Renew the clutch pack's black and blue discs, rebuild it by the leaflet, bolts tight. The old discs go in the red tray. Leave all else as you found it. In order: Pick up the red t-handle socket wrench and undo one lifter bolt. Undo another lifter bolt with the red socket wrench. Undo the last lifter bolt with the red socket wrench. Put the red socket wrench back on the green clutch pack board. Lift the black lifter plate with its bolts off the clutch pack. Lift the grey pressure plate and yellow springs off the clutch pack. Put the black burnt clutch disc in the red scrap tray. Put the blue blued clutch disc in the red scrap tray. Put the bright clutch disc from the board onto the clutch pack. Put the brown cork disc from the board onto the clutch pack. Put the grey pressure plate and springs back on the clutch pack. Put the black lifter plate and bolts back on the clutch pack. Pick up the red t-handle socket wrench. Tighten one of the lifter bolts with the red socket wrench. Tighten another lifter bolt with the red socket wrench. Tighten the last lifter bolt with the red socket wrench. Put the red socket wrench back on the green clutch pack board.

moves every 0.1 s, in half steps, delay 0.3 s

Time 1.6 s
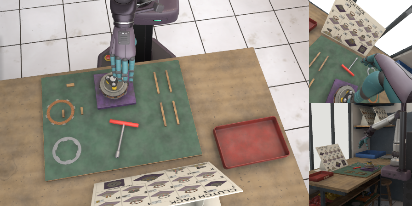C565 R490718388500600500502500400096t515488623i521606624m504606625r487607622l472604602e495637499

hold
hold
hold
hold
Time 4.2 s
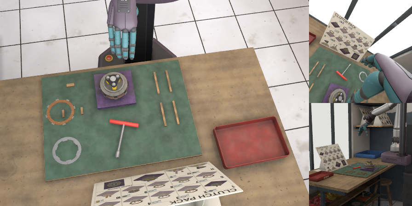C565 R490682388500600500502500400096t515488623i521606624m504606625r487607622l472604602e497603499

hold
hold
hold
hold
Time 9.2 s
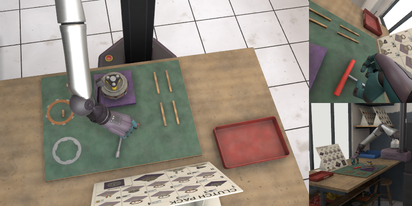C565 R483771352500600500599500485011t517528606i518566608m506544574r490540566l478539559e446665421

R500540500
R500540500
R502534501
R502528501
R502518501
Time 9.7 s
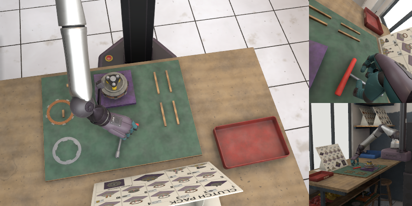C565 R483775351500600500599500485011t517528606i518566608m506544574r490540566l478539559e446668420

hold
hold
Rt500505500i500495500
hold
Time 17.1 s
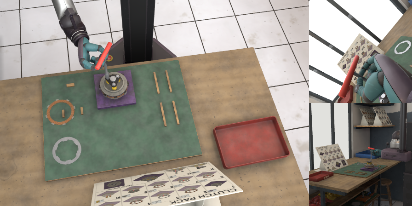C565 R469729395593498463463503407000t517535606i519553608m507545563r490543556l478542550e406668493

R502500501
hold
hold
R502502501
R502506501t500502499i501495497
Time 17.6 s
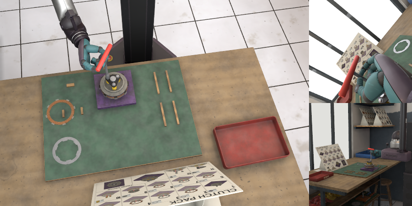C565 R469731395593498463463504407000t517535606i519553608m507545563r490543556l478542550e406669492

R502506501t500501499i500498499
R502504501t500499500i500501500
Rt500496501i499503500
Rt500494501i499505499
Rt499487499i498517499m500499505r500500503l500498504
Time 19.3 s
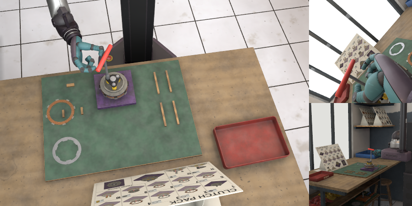C565 R461731398594504465465503406031t516516611i515581615m507544574r490541566l478539559e407664493

R513414500526488587500t500499500
R524424499528504588500t500498500
R534434497528516588500
R541446498528526588500
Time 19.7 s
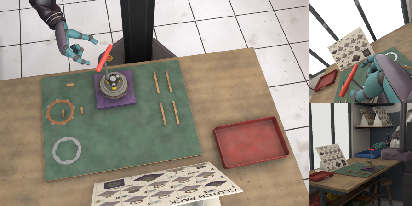C565 R456719400587545482478503403045t515506623i515589624m507544574r490540566l479539559e422632489

R544456498527532583500
R534470500520530564500
R521478497512524542500
R508488499509518523500
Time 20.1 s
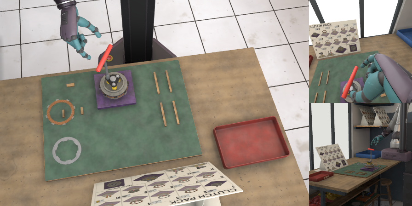C565 R460710400554583487467506406047t515504623i515589624m507544574r490540566l479539559e457604488

R504494498507516516500
R506496500507514514500
R508496499507514514500
R508494499505514512500
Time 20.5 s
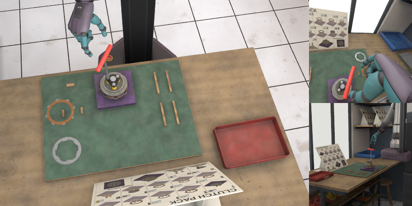C565 R463708400530595489453504412047t515504623i515589624m507544574r490540566l479539559e482597489

R510496501505514512500
R508494499505514512500
R508496499508516512500
R507498498508520512500
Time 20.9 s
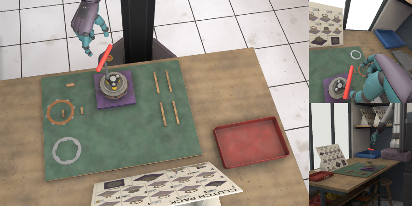C565 R464707399522597490446504416047t515504623i515589624m507544574r490540566l479539559e487597490

R505500497508524512500
R503502497508528512500
R503502497505528512500
R503502497505528512500
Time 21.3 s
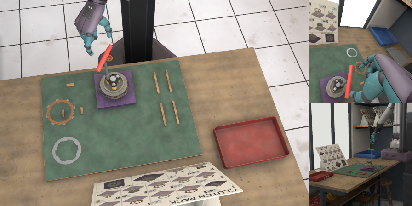C565 R465707399514599493437504422047t515504623i515589624m507544574r490540566l479539559e490597490

R504506495508530512500
R507518495510536513500
R507524495510534513500
R505520497507524511500
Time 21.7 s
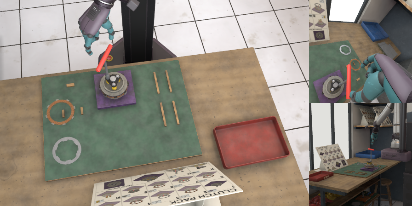C565 R466708399506600496426502433047t515504623i515589624m507544574r490540566l479539559e489597487

hold
hold
R499500504500502500500
hold
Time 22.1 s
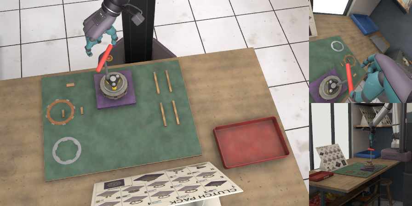C565 R467711398500600500417500445047t515504623i515589624m507544574r490540566l479539559e487598480

hold
Rt500499500i501502500m500500502
Rt500494501i503507501m499503518
Rt500489501i506509501m498519539
Rt500487500i506513500m499551546
Rt500490499i506507500m501554533
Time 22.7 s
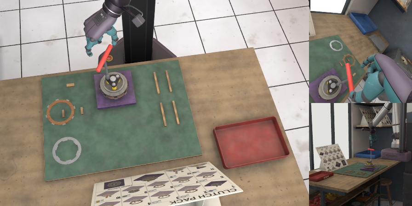C565 R467711398500600500416500446048t515504623i516590625m507543576r490540566l479539559e487598479

Ri503506499m502543512
Rm501521500
hold
Rt500503501i500496501m500498499
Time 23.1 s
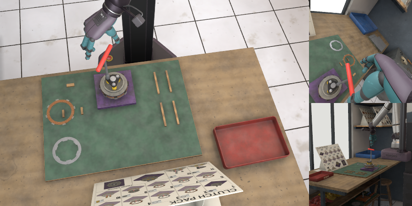C565 R467711398500600500416500446090t515490624i522604625m505586625r490540566l479539559e487598479

R499504502t500511501i500488501m500488500
R499508502i500489500m500487500
R499514502t500512500i500493499m500488500
R499516502t500509500i500494499m500495500
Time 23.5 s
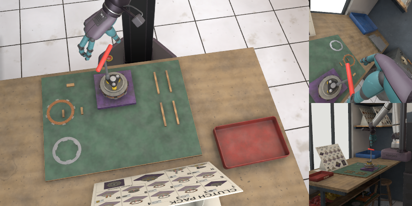C565 R467711398500600500416500446096t515489623i523604625m506605625r490540566l479539559e487598479

R499516502t500505500m500495500
R499516502t500504500i500498500m500498500
R500512503t500507500i500498500m500495500r500500498l500500499
Rt500501500m500499500r500500499l500499500
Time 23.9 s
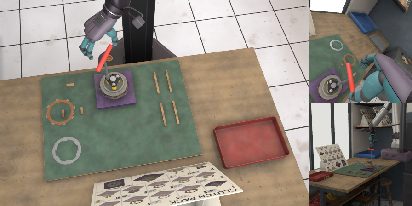C565 R467713398500600500416500446073t515503624i523591625m506590625r490540566l479539559e486598478

Ri501499500r500500501
R499500502r500500501l500500501
hold
hold
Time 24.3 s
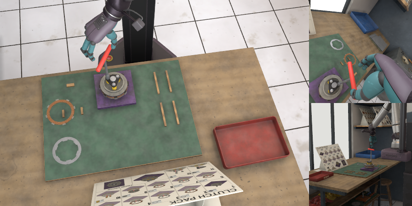C565 R467715398500600500416500446063t515508624i523587625m506587625r490540565l479539559e485599476

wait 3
R497500503
hold
hold
R497506500
R497516500
R500526500
R500532500
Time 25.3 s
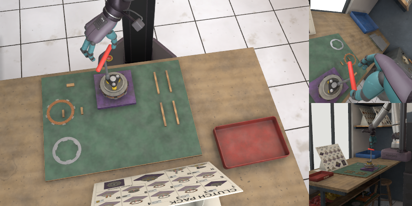C565 R466716398500600500416500446065t515507624i524587625m506587625r490540566l479539560e485599475

R499530502
R499526502500496500500
R499516502500468500500
R497508500500438500500
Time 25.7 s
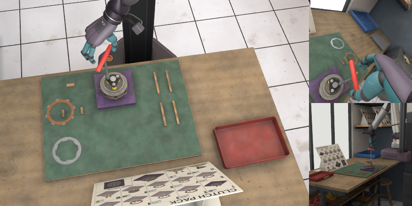C565 R466720398500600500416500446065t515507624i524587625m506587625r490540566l479539560e484600472

R496502499500414500500
R497500500498404499500
R499500502498412499500
R499500504500426500500
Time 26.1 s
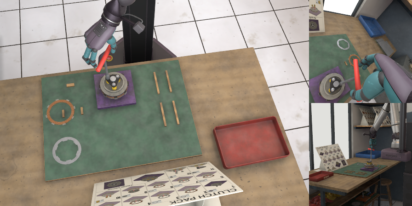C565 R466723397500600500428500430065t515506624i524587625m506587625r490540566l479539560e484600471

R500500506501438498500
R499500504501440498500
R497496500500434500500
R498496499498428499500
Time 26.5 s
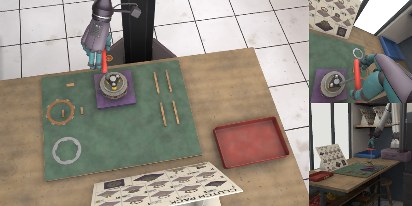C565 R466723397500600500472500404066t515506624i524587625m506587625r490540566l479539560e478600475

R498494496498420499500
R500496497498410499500e426528504
R500498497498404499500e446526483
R501500498498400499500e465522460
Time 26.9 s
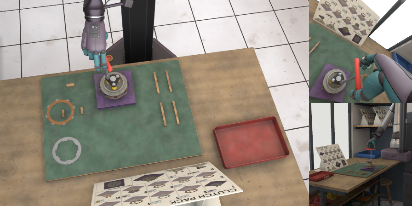C565 R466723397500600501506501400066t515506624i524587625m506587625r490540566l479539560e466602479

R501500498498398499500e478522445
R501500498500398500500e490522431
R503498500500398500500e503522422
R503498500500398500500e515522413
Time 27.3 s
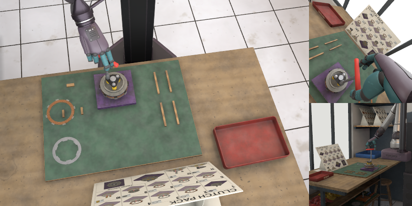C565 R466723396500600500562500422066t515506624i524587625m506587625r490540566l479539560e456607475

R504498501501420498500
Re514512455
hold
R499498504500494500500
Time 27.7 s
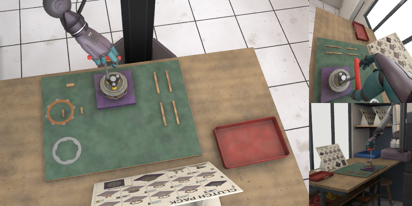C565 R466723396500600499592500461066t515506624i524587625m506587625r490540566l479539560e456609466

hold
hold
hold
hold
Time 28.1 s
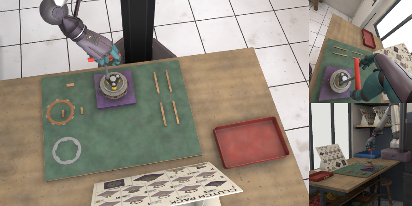C565 R467723396500600500597500475066t515506624i524587625m506587625r490540566l479539560e458611460

hold
R503500503
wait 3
R500490503500548500500t500498500i500502500m500502500
R497482503500596500500
R496476505500632500500e571446578
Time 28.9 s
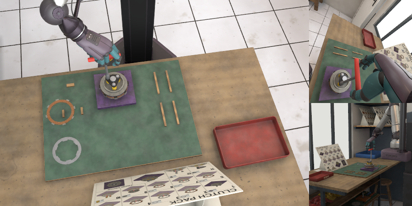C565 R467723396500600500597500475066t515506624i524587625m506587625r490540566l479539560e458611460

R496474507500646500500e584446584
R495476509500650500500
R497476510500646500500
R497482510499612502500
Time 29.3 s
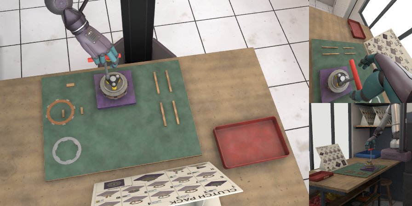C565 R467721396500600500579500439069t515505624i524589625m506589625r490540566l479539560e464606467

R498488509499574502500
R499494504499544502500
R499498502499530502500
R499500502500524500500
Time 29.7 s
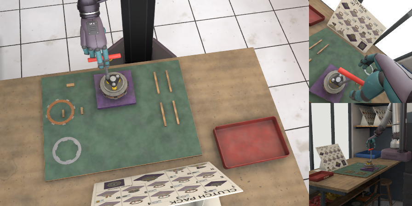C565 R466717397501600500507500400069t515505624i524589625m506589625r490540566l479539560e480599479

R499500502500522500500
R500500503500522500500
R500500503500522500500
R500500503500524500500
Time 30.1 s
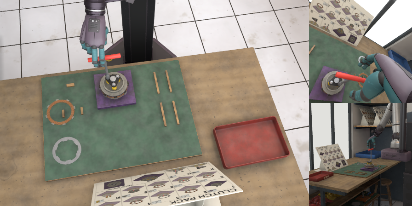C565 R466717397500600500489500401069t515505624i524589625m506589625r490540566l479539560e484598480

R500500503500524500500
R500498503500524500500
R500498503500522500500
R499498502500522500500
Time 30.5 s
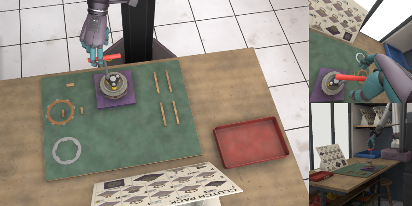C565 R466717397501600500477500403069t515505624i524589625m506589625r490540566l479539560e487598479

R499500502500524500500
R499500502502528501500
R499500502500528503500
R500498503500530503500
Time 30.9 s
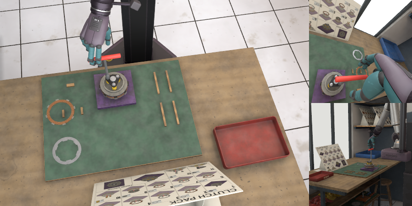C565 R466717398501600500465500406069t515505624i524589625m506589625r490540566l479539560e495598478

R499498502499530502500
R499496502499530502500
R499496502500528500500
R499498502500528500500
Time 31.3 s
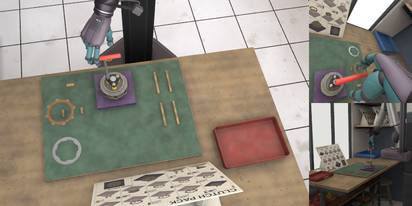C565 R466717398500600501451501413069t515505624i524589625m506589625r490540566l479539560e507600474

R499498504500528500500
R499500504500530500500
R499498504500528500500e626586468
R500498500499524502500e619594467
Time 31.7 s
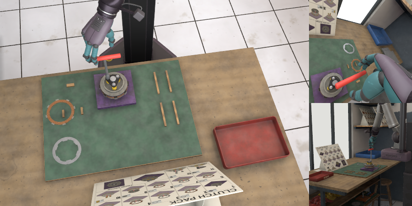C565 R466717398500600500437501422069t515505624i524589625m506589625r490540566l479539560e523605471

R500498500499522502500e611604468
R499498502500520500500e605618465
R497500503500522500500e604644460
R497498503500520500500e602678453
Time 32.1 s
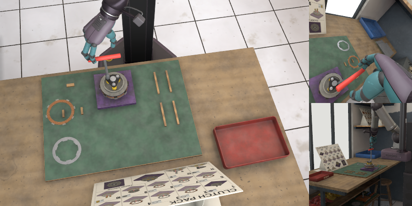C565 R466717398500600501425500433069t515505624i524589625m506589625r490540566l479539560e542618466

R496498502498520499500e592712444
R497498500498516499500e568744437
R500498500498512499500e539734444
hold
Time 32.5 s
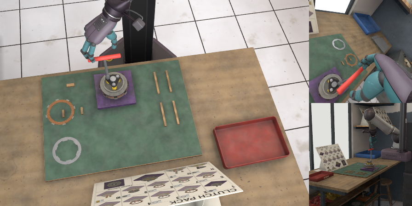C565 R466717398500600501417500444069t515505624i524589625m506589625r490540566l479539560e564648457

R502500501e500580482
hold
hold
hold
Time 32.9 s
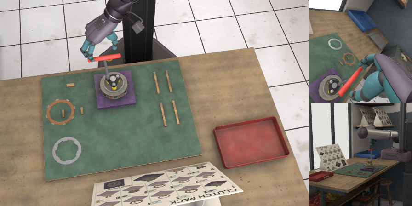C565 R467716398500600500414500450069t515505624i524589625m506589625r490540566l479539560e569675451

hold
hold
hold
hold
R495500503
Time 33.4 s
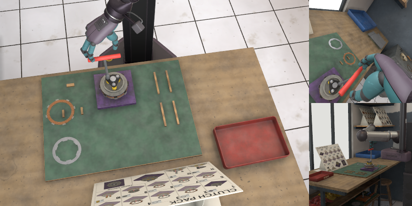C565 R467716398500600500413500450069t515505624i524589625m506589625r490540566l479539560e568679450

hold
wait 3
R499474502500492500500
R497448500500482500500
R497414500500470500500
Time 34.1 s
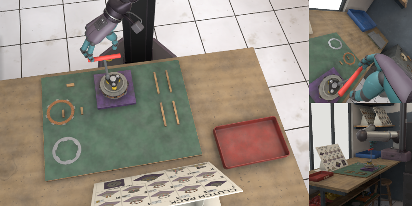C565 R467717398500600500413500450069t515505624i524589625m506589625r490540566l479539560e568678450

R496394502500462500500
R497376503500456500500
R497370503500452500500
R496378505500456500500
